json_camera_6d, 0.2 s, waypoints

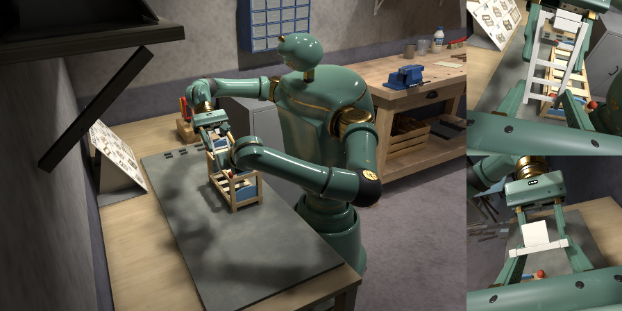R -41 -32 1052, 37 81 -45, -91 23 -33, 57. L -24 15 1038, -31 9 95, 91 -25 33, 57. Base. Camera 763, -7 -87 -48
{"right": {"position": [-0.041, -0.032, 1.052], "rotation": [0.167, -0.535, -0.828, -0.914, 0.231, -0.334], "gripper": 0.057}, "left": {"position": [-0.024, 0.015, 1.038], "rotation": [-0.262, -0.965, 0.009, 0.913, -0.245, 0.325], "gripper": 0.057}, "base": [0.000, 0.000, 0.000]}

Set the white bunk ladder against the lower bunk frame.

{"right": {"position": [-0.041, -0.032, 1.051], "rotation": [0.169, -0.535, -0.828, -0.913, 0.232, -0.336], "gripper": 0.047}, "left": {"position": [-0.025, 0.015, 1.038], "rotation": [-0.264, -0.965, 0.008, 0.912, -0.247, 0.328], "gripper": 0.047}, "base": [0.000, 0.000, 0.000]}
